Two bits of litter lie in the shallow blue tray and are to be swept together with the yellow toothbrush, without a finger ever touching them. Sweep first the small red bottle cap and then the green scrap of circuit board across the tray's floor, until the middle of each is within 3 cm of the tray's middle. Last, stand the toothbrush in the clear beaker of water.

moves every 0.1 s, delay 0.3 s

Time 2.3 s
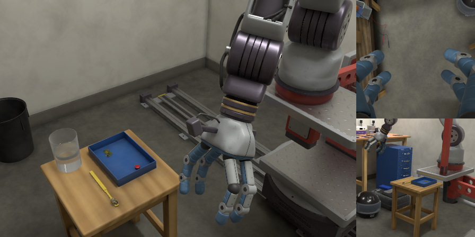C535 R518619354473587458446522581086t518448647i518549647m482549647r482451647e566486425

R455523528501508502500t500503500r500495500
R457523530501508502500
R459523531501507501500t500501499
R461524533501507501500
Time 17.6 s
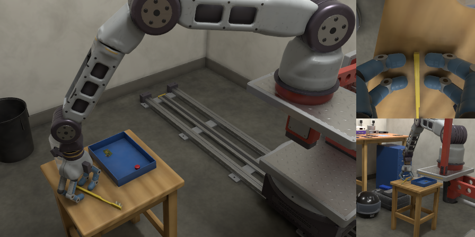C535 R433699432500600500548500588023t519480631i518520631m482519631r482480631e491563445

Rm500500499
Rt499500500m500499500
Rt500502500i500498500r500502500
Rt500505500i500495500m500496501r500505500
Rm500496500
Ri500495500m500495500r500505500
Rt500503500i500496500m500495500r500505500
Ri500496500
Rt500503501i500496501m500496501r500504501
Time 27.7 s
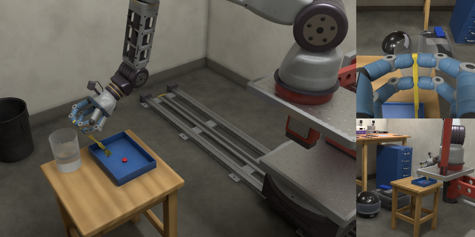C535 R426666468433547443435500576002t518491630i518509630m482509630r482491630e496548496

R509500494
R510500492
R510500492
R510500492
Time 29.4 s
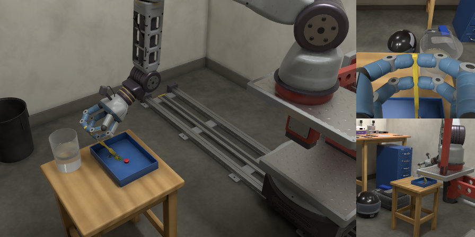C535 R436666461433547443435500576002t518491630i518509630m482509630r482491630e496544492

R475471493506508490500
R470467493507511488500
R467465493508512488500
R465466494507513489500
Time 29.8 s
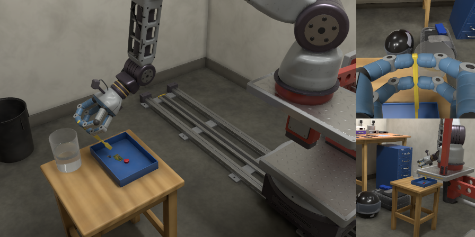C535 R431660460433552447439501579002t518491630i518509630m482509630r482491630e499536488

R461469496505514492500
R456473497503516496500
R455479498501516501500
R458484499500516504500
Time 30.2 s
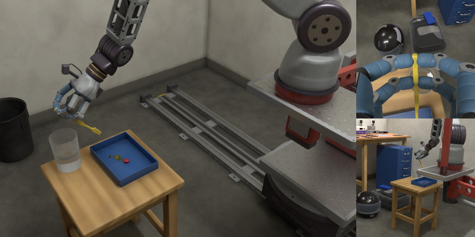C535 R418646458436568464453501588002t518491630i518509630m482509630r482491630e505522476

R468490500499513504500
R478494499499509503500
R488497500
hold
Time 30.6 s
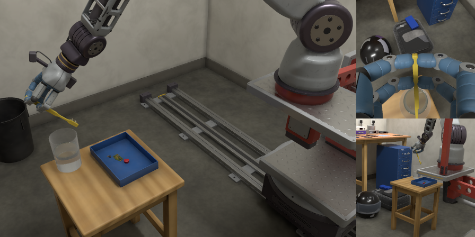C535 R399637457430569481474500597002t518491630i518509630m482509630r482491630e504522469

R499500501500500501500
hold
Rt500517487i500471473
R501502500
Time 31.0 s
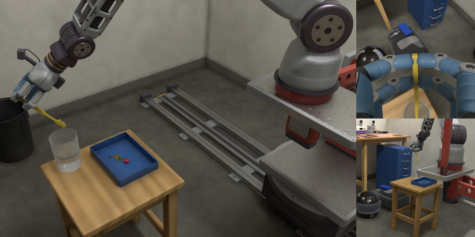C535 R393635457427567486482501598002t518491630i518509630m482509630r482491630e503524467

R504510500500500503500
R507520500499500507500
R511527500499500509500
R513529501499500511500
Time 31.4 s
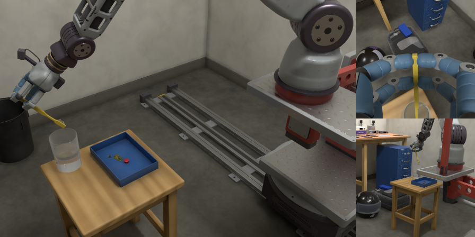C535 R393635457427567486482501598002t518491630i518509630m482509630r482491630e503524467

R516530502498500513500
R518529503498500515500
R520527503498500516500
R520526503497500516500
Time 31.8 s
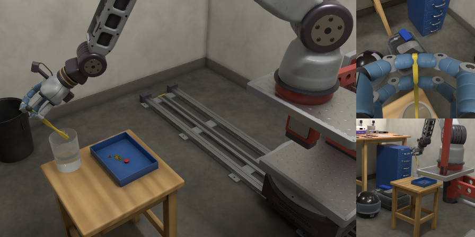C535 R397645457419557485482500598002t518491630i518509630m482509630r482491630e499530467

R515521502498500512500
R509517501499500507500
R504513500499500504500
R503513500
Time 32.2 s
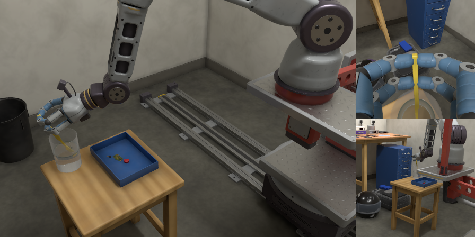C535 R405656459409538484482499598002t518491630i518509630m482509630r482491630e494544469

R501508500
hold
hold
hold
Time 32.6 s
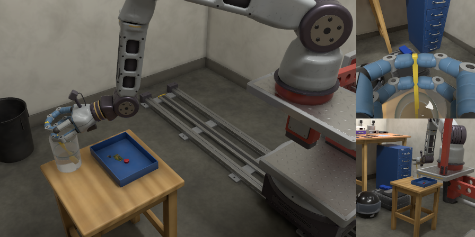C535 R407662459406531483482500598002t518491630i518509630m482509630r482491630e491552469

R501499500t500509494i500483488m500484490r500517489
R502499500t500500501i500499500m500499500r500501500
R503499500t500499500i500500501m500500501r500500501
R503498500i500501500m500501500r500499500
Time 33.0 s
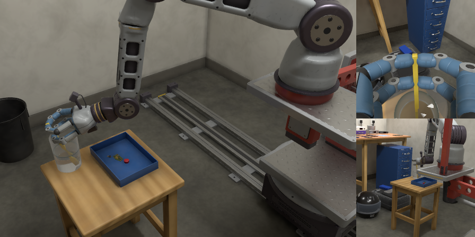C535 R407663459406531483482500598002t518491630i518509630m482509630r482491630e491553469

R503496501t500499499i500501499m500501499
R503493501t500499499i500501499m500501499r500499499
R504487501t500495499i500505499m500505499r500495499
R505481501500500498500t500490501i500510500m500509500r500490500
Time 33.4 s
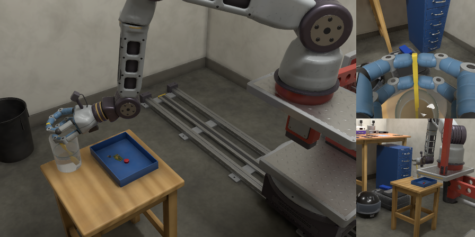C535 R409662459406531483482500598005t518489631i518510631m482510631r482490631e491552469

R504475501501500494500t500489501i500512500m500511500r500489500
R502471500502500489500t500489501i500512501m500512501r500488501
R500469499502500486500t500490500i500511500m500511500r500489500
R499470499502500485500t500491501i500509500m500510500r500490500
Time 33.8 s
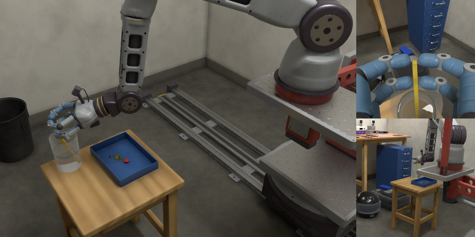C535 R410657460407532483482500598014t518484630i518514630m482514630r482486630e493546470

R499470500503500484500r500494500
R499471500503500484500
R499474500502500486500t500500499m500501500
R499480500502500489500
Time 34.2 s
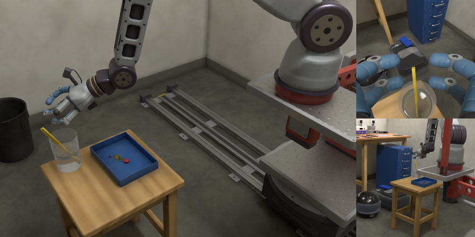C535 R411645460414548484482500598040t518471631i518527630m482528630r482472631e501528469

R499488500502500493500
hold
hold
hold
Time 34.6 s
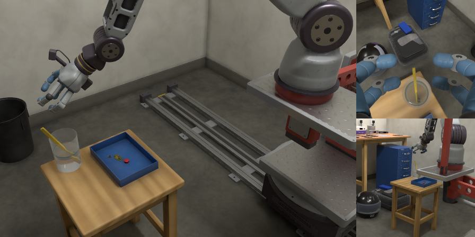C535 R411635460425565487482500598045t518469631i518530630m482531630r482470631e509515468

hold
hold
hold
hold
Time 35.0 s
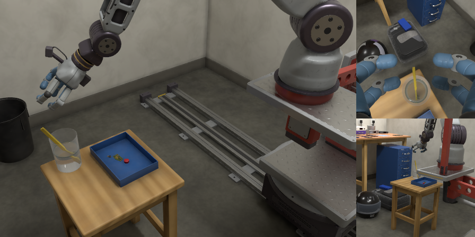C535 R411634460427567487482499598045t518469630i518530630m482531630r482470631e510514468

hold
hold
hold
hold
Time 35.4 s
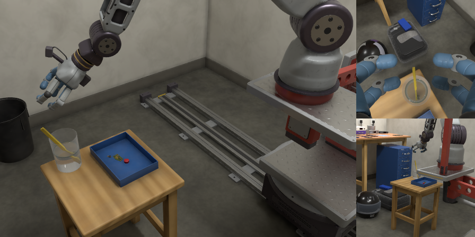C535 R411634460427567487482499598045t518469630i518530630m482531630r482470631e510514468

hold
hold
hold
hold
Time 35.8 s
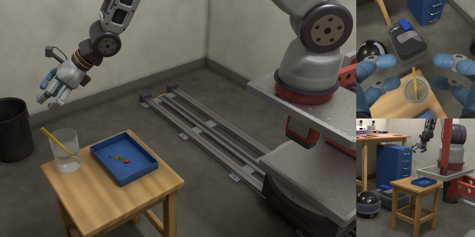C535 R411634460427567487482499598045t518469630i518530630m482531630r482470631e510514468

done
